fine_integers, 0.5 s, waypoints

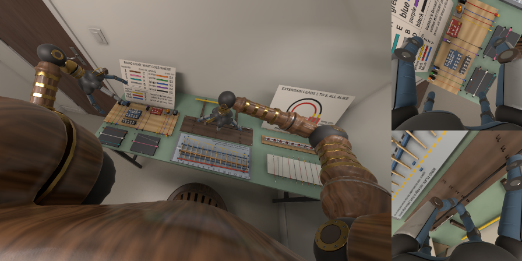R 588 -12 898, 13 0 -99, 99 0 13, 1, tips 0 -10 179, 136 0 165, 0 10 179, -137 0 165. L 520 633 1063, 21 -27 -94, -37 -91 18, 195, tips 0 110 179, 110 0 179, 0 -110 179, -110 0 179. Base. Camera 100 20 1634, 48 13 -87, 25 -97 0
58840,-1215,89776,21552,21497,1465,61,0,-1035,17882,13638,2,16529,-14,986,17888,-13687,3,16526,51954,63292,106278,28360,-5092,3752,19540,0,10977,17883,10973,2,17884,2,-10976,17883,-10979,5,17881,0,0,0

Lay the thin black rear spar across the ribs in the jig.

46724,-2314,88776,21128,20809,2275,0,0,-836,17749,13677,2,16457,-14,786,17788,-13668,3,16543,51968,63315,106261,28368,-5091,3747,19540,0,10977,17883,10973,2,17884,3,-10976,17883,-10979,5,17881,-11,14,6
